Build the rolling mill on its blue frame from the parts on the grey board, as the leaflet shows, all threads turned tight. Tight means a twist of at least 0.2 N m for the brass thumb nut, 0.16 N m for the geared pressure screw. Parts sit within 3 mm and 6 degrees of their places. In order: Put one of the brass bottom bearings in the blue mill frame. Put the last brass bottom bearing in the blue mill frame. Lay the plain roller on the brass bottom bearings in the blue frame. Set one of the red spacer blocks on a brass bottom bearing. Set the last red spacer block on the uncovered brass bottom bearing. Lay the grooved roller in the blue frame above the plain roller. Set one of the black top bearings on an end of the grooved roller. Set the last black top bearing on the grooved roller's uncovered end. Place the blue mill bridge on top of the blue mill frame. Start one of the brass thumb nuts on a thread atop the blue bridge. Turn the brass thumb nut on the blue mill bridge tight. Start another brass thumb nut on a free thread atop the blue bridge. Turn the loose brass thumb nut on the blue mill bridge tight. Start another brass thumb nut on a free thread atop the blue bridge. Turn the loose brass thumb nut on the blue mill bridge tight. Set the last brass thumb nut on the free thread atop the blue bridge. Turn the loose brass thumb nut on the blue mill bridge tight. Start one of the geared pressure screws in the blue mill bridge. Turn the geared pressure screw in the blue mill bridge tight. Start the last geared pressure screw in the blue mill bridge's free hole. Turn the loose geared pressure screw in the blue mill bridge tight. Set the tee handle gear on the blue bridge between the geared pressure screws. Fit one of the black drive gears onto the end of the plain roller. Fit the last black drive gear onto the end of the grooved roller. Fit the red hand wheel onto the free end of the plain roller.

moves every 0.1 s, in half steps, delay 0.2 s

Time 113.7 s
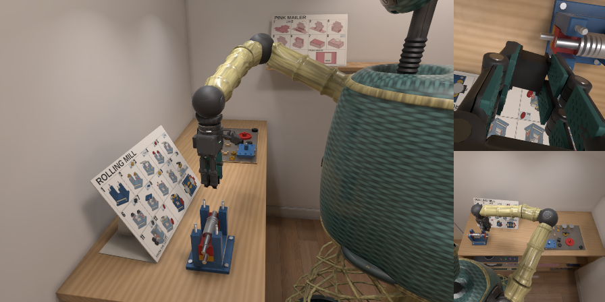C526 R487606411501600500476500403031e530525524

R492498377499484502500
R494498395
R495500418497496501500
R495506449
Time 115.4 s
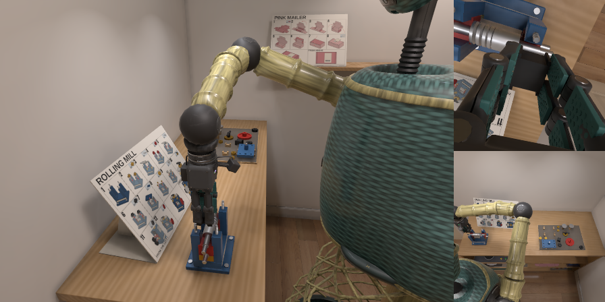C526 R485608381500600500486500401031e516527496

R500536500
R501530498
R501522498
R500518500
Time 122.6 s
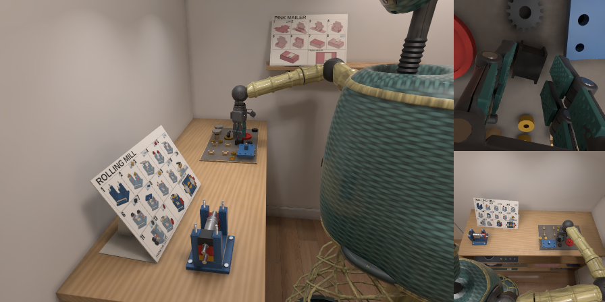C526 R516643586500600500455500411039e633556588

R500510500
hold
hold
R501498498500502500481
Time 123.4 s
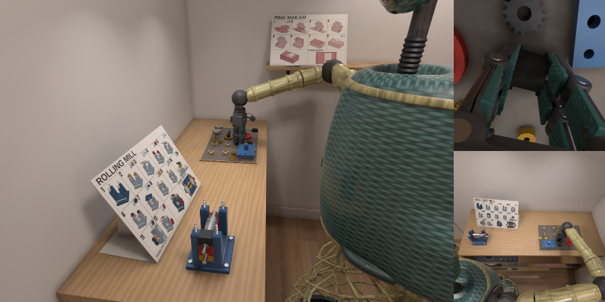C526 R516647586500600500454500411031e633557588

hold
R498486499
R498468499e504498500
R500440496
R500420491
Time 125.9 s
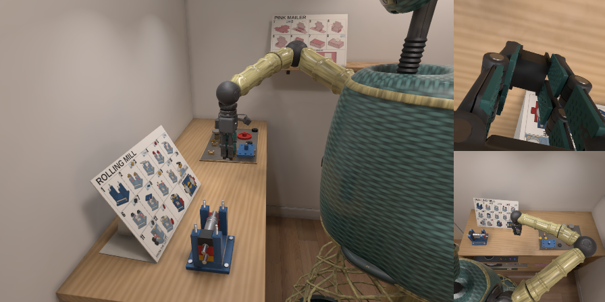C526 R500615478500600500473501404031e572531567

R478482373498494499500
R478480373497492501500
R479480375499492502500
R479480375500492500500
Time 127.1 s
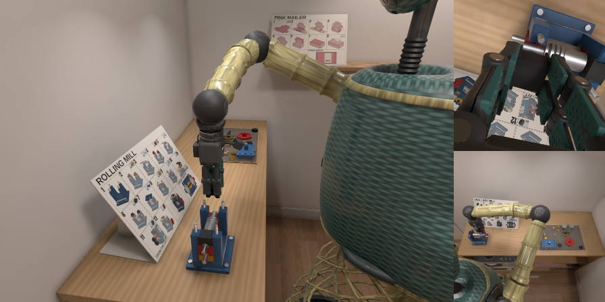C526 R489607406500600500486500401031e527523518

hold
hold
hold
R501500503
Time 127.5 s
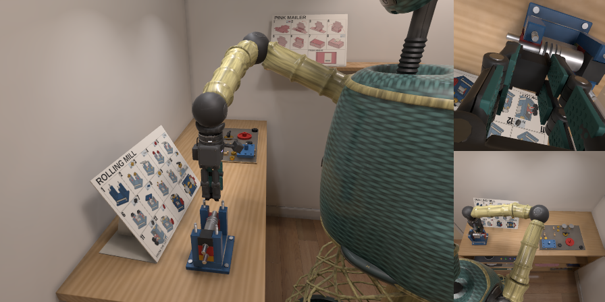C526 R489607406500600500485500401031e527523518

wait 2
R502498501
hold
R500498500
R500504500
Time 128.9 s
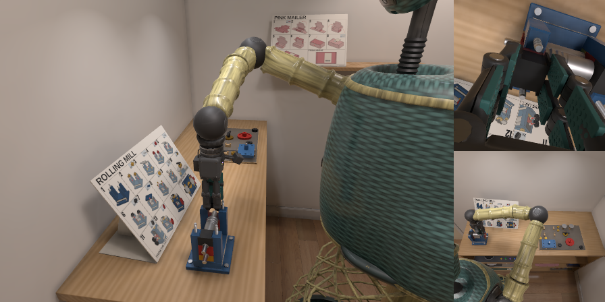C526 R489618407500600500485500401031e525528518

R500528500
R500528500
R500520500501500498500
R500510500
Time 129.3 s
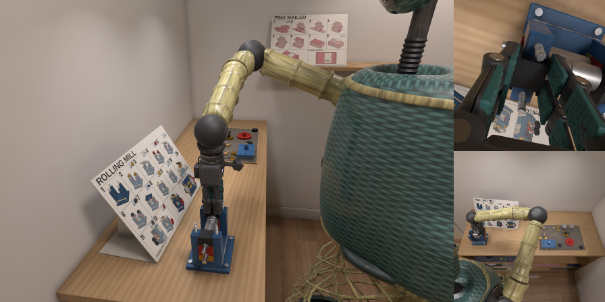C526 R489624407500600500486500401031e524531517

hold
hold
R500502500500500500510
hold
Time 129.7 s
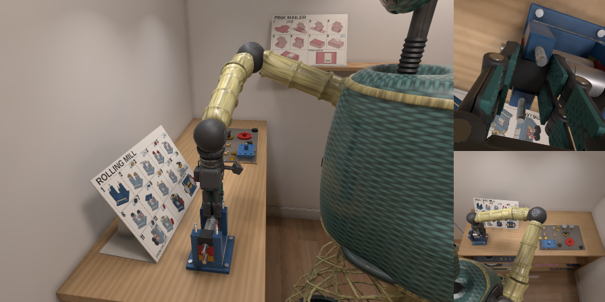C526 R489624407500600500486500401031e523532517

hold
hold
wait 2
R501488498
R501472498
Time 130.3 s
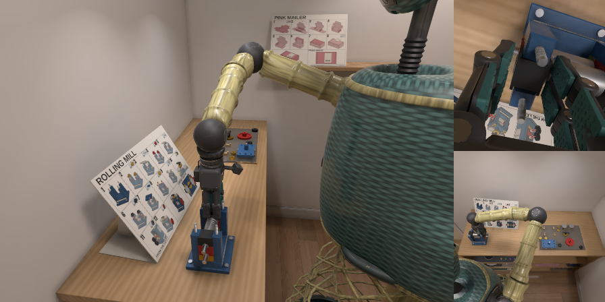C526 R489625407500600500486500401041e523532517

R502448501
R501430503500500500540
R504434511500500500540
R507452523500504500540
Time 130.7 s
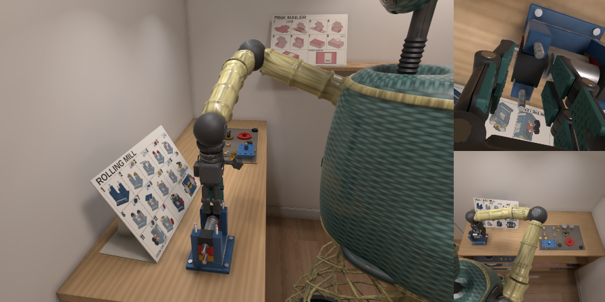C526 R489616407500600500486500401041e526526518

R512478550500510500529
R516502574500516500500
R523514597500526500500e553508580
R527518612500534500500e567508592
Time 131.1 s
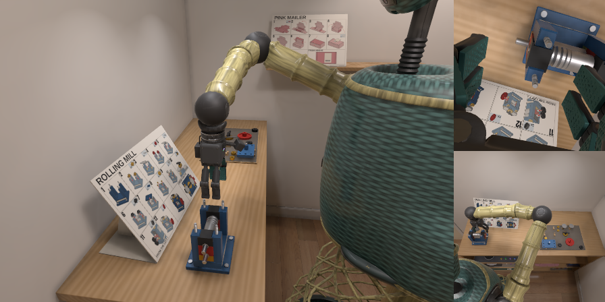C526 R491608415500600500480500402093e533523527

R529518617501538498500
R529518617501538498500
R527518617500538500500
R527520617500538500500
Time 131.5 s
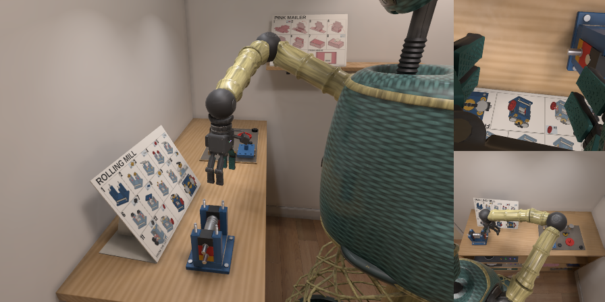C526 R496612439500600500456500410093e549524547

R529520617501538498500
R529518617501538498500
R528518615503538499500e595516565
R528518615503538499500
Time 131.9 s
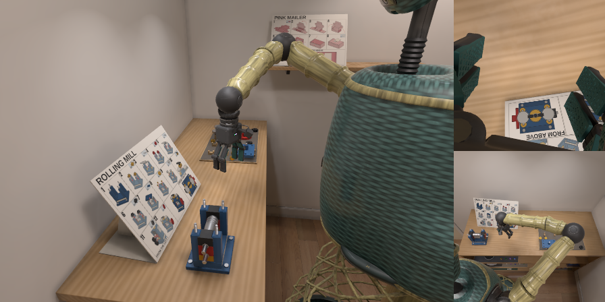C526 R503617469500600499429499429093e570526564

R529518617501538498500
R527518617500538500500
R527518617502538501500
R529518617503538499500e596524535
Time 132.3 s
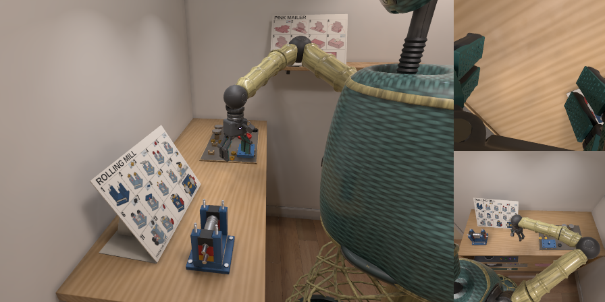C526 R509621492500600499413500450093e593531576

R527518617503538499500e594528531
R526518618503538499500
R526518618502538501500
R528518615500538500500
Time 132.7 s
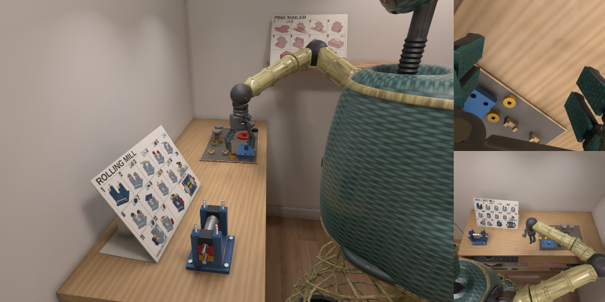C526 R516625521500600499402500481093e614536583

R528518615501538498500
R525518611503534499500e569524508
R520516593503522499500e557524507
R516514574502510501500
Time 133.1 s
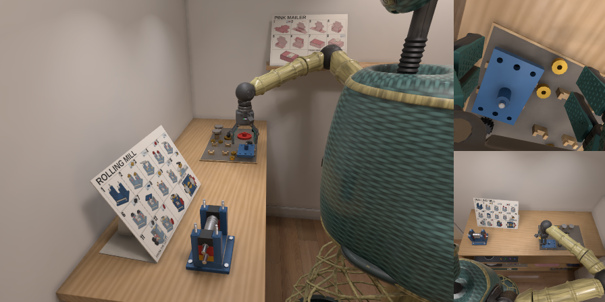C526 R521629543500600499400500506093e632542586

R508518544
R503520517
R499514502
R498504499
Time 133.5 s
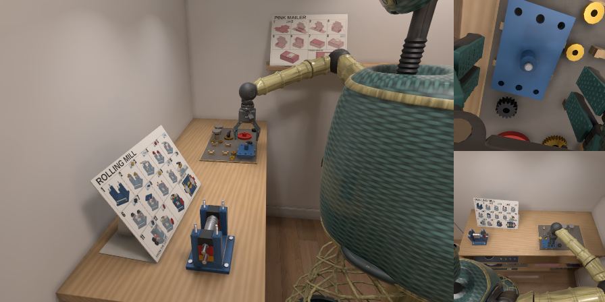C526 R524634558500600499401500513093e638545587

hold
hold
hold
hold
R499498497
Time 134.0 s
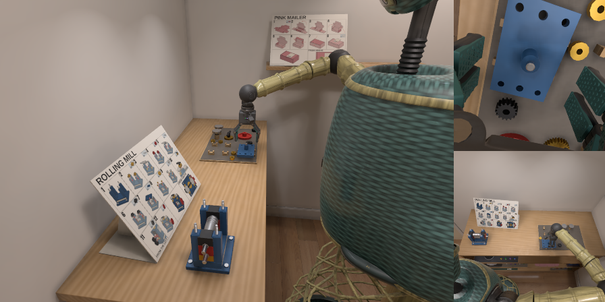C526 R524634558500600500401500513093e637545587

R497498496
hold
hold
hold
R501510498501500498496
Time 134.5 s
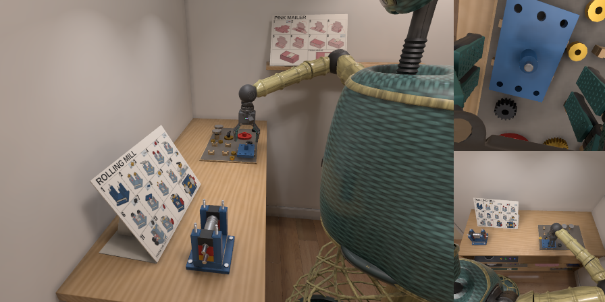C526 R524634557500600500401500513093e637545587

R502522501
R500534500
R500540500
R500542500
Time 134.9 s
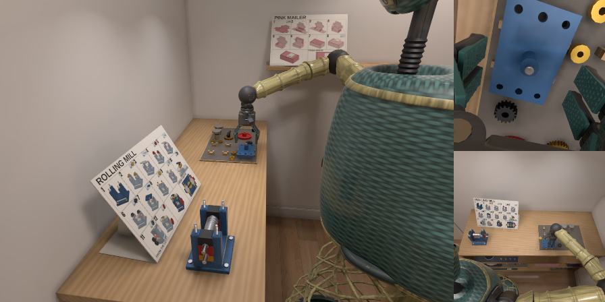C526 R524639557500600500401500513089e635546587

R501540498
R501532498
R501524498
R501512498
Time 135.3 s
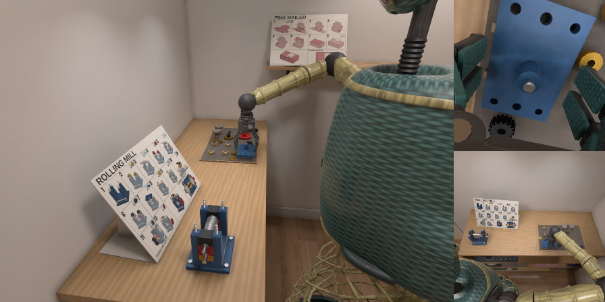C526 R524647558501600500401501513089e633549587

hold
hold
R498498499500502500484
R498500499
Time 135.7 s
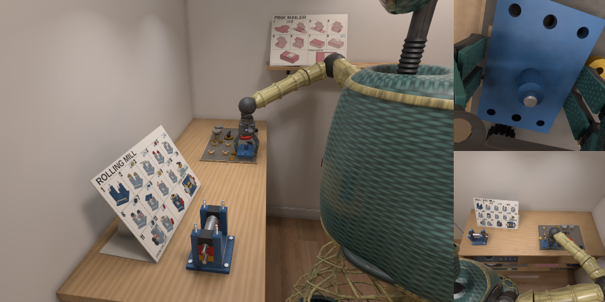C526 R524649557500600500401500513089e633550588

R500500500500500500500
R501500498
hold
hold
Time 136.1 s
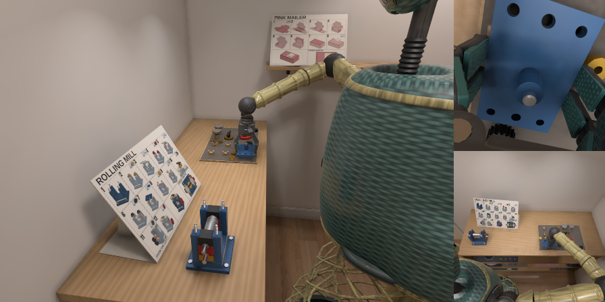C526 R524649557500600500401500514084e633550588

R501486498
R499470497
R496438494e514484498
R497418483e511480496
R495424464
R489448444
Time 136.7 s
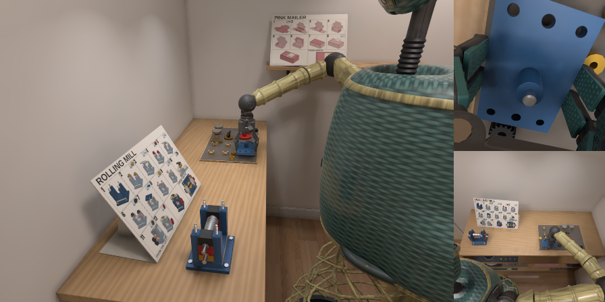C526 R524641557500600500401500514084e635547587

R484466417
R480472393
R480470378
R478468373e422476487
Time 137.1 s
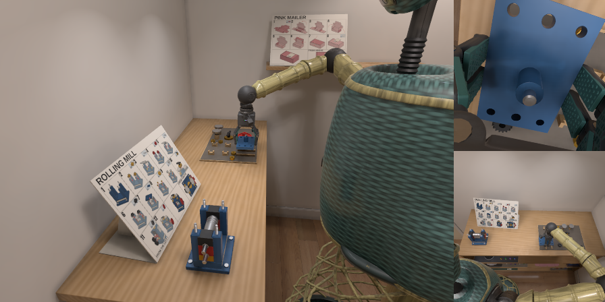C526 R521633543500600500401500514084e627541586

R478468373e416476482
R480472373e410466475
R480470373
R479468371
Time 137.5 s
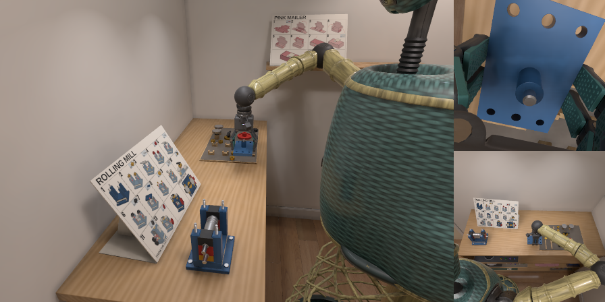C526 R517627512500600501401500514084e608535582

R477470372
R478472374e398474454
R478470374e397476447
R479468375e399470437
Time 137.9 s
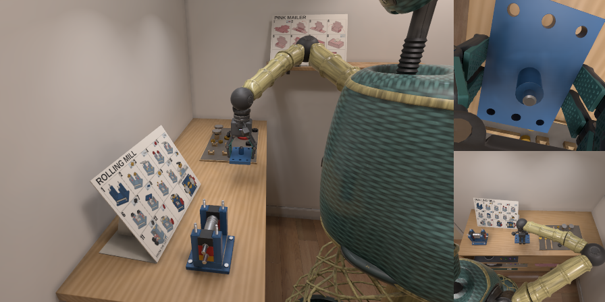C526 R512622484501600501401500514084e585527572

R478468373e401468429
R477468372e402470423
R478468373e407470416
R478466373e411472412
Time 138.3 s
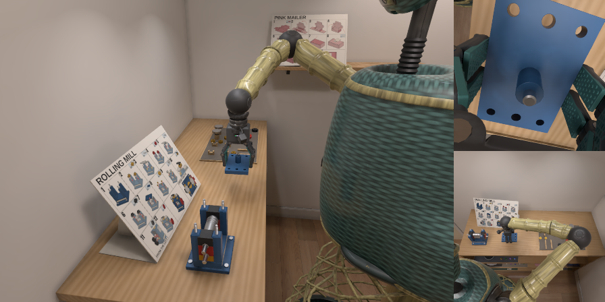C526 R508617456501600501401501514084e562521556

R478466373e416474405
R478468373e423476402
R478474373497502501500e427482397
R477482372
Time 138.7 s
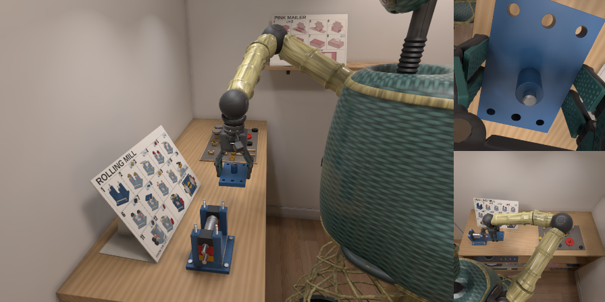C526 R504612432501600501401501514084e543515535

R477488372
R478492374
R481492391
R485492415
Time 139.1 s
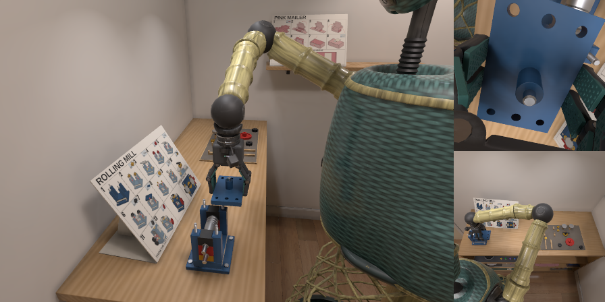C526 R499610401501600501401501515084e528513511

R490496447
R493502472
R495500491
hold
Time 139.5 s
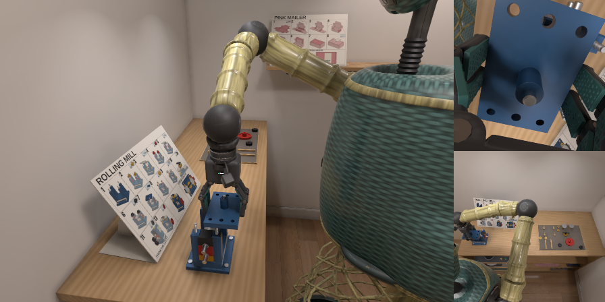C526 R497611388501600500401501515084e522514499

R500490500
hold
hold
hold
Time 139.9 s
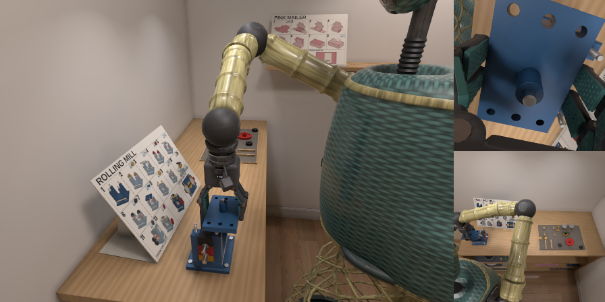C526 R496611387500600500401500515084e522515499

hold
hold
R504494502
hold
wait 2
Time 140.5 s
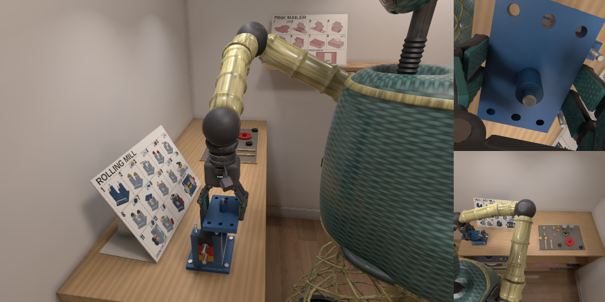C526 R497612387500600500401500515084e522515499

R493492506
R482492514
R467492524
R458494529
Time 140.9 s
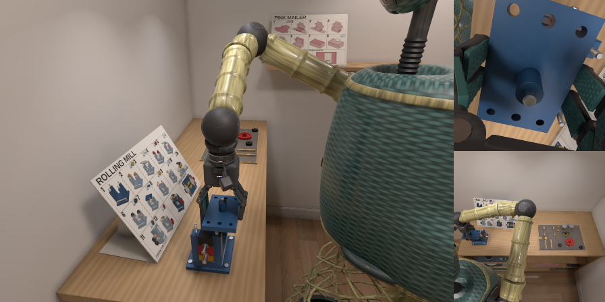C526 R494611389500600500401500515084e522515500

R465498523
R480504515
R490506506
R499506502
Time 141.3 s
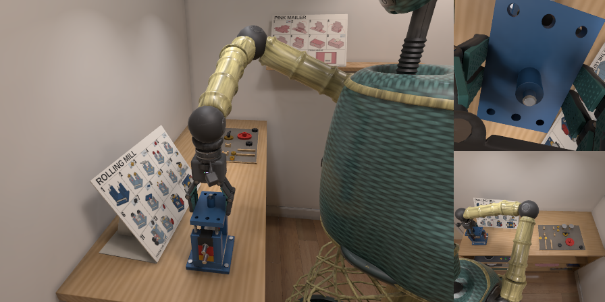C526 R487613394501600500401501515084e522518503

R503504499
R503502499
hold
hold
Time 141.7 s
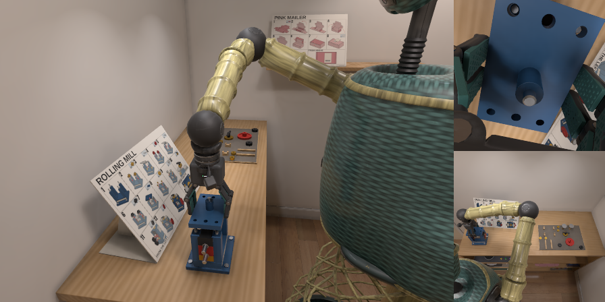C526 R487615394500600500401500515084e522519503

hold
R500500500
R500506500
R500512500
R502514501
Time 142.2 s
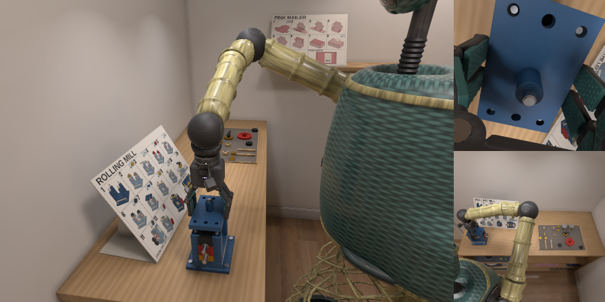C526 R487617394500600500401500515084e521520503

R503512499
R501504498
hold
R502494501
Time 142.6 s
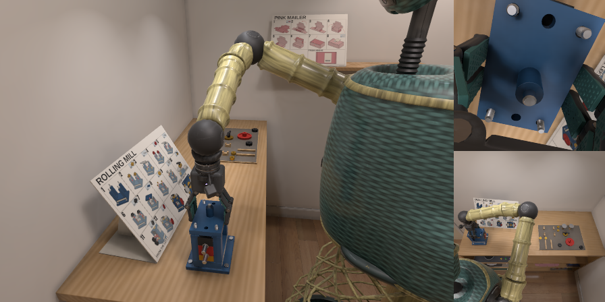C526 R487621394500600500401500515084e520522502

R502494501
hold
R500500500500500500510
hold
hold
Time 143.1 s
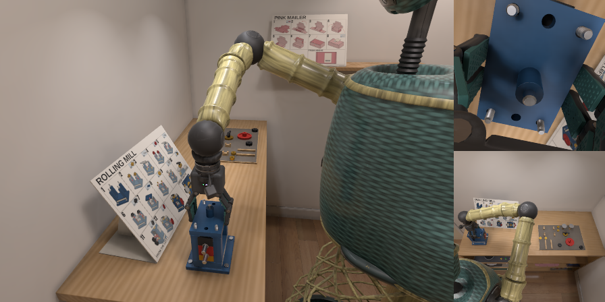C526 R487621394500600500401500515085e520522502

hold
hold
hold
R500488500
R500472500
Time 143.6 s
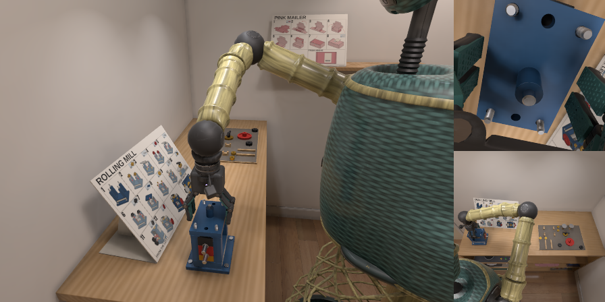C526 R487621394500600500401500515094e520522502

R503446499
R502426501500500500460
R501428507500500500460
R503444517500498500460
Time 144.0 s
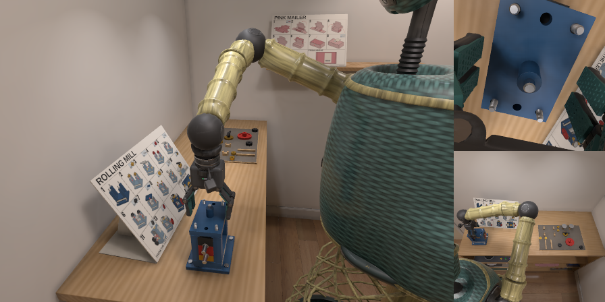C526 R487613394500600500401500515094e523517504

R505474540500500500470
R509500566
R512516592
R515524609
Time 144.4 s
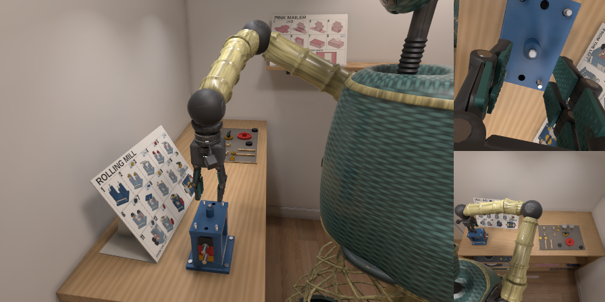C526 R488604403500600500401500515039e529513512

R516526616
R517528619501498498500
R517526619
R514526620
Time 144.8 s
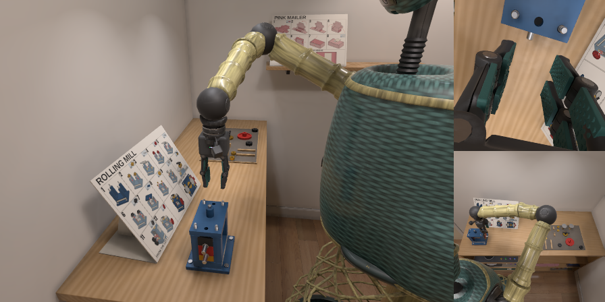C526 R491608424500600499401500515039e540517533

R515526618
R515526618
R515528618
R517528619e579530573
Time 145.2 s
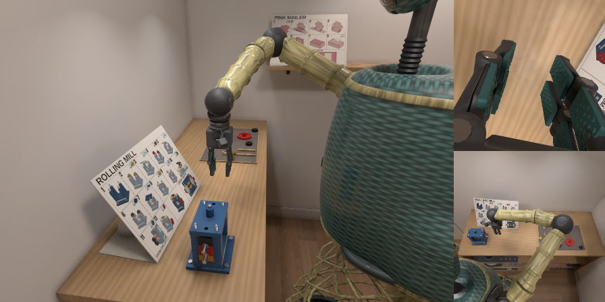C526 R494614451500600499401500514039e556522552

R517526619e581532567
R514526620e584530562
R515526618
R515526618
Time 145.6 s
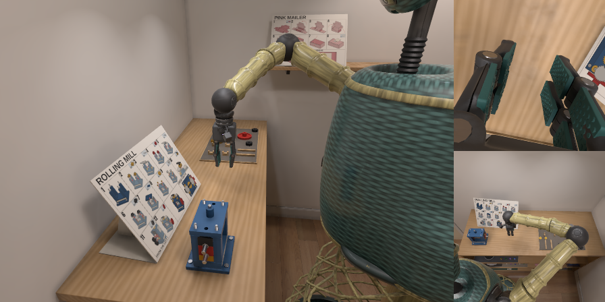C526 R498621477500600499401500514039e575529568

R515526618
R515526618
R515526618
R515526618e576532531
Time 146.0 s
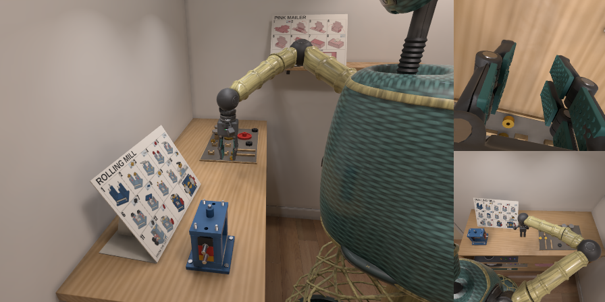C526 R502627507500600499401500514039e593535578

R513526612
R512526605
R510530582
R507534556
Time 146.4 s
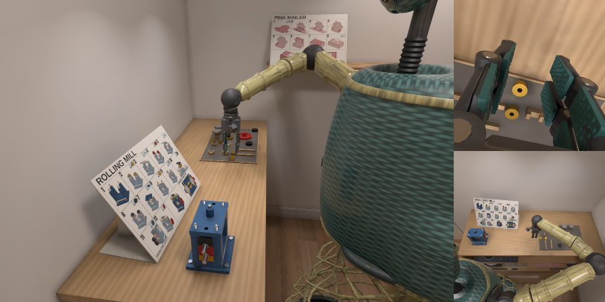C526 R504633530500600499401501514039e609541584

R502532529
R499526511
R500516500
hold
